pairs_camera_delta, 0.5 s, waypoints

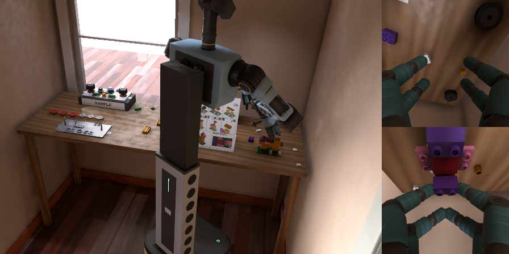R 465 45 1927, 50 79 36, 19 -51 84, 24, tips 18 -20 130, 19 21 131, -19 5 125, -19 -5 125. L 349 -133 2134, 12 86 49, -8 -49 87, 47, tips 18 31 131, 19 -32 131, -19 -31 131, -19 30 131. Base. Camera 1904, 5 -86 -50

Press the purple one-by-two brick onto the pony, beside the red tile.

R: position x=-1 y=+7 z=+4 grip=-14 thumb thumb_x=+0 thumb_y=+28 thumb_z=-14 index index_x=+0 index_y=-45 index_z=-31 middle middle_x=+0 middle_y=-25 middle_z=-19 ring ring_x=+0 ring_y=+25 ring_z=-18 | L: grip=-1 thumb thumb_x=+0 thumb_y=+1 thumb_z=+0 index index_x=+0 index_y=+0 index_z=+0 middle middle_x=+0 middle_y=+1 middle_z=+0 ring ring_x=+0 ring_y=+0 ring_z=+0 | base forward=+0 left=+0 turn_left=+0.0
